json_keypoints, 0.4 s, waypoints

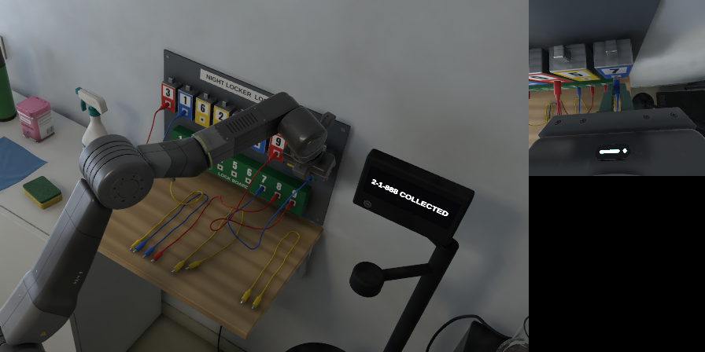R 530 -545 1075, 48 -21 -85, -40 -91 0, 10. Base. Camera -433 -445 1858, 76 1 -65, 12 -99 12
{"arm": {"points": [471.6, -519.5, 1176.7, 535.7, -530.8, 1074.8, 523.4, -558.7, 1074.7]}, "base": [0.0, 0.0, 0.000]}

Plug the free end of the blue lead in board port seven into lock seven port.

{"arm": {"points": [483.1, -525.3, 1177.3, 545.2, -541.3, 1075.4, 537.1, -559.6, 1075.3]}, "base": [-0.2, 0.1, 0.000]}
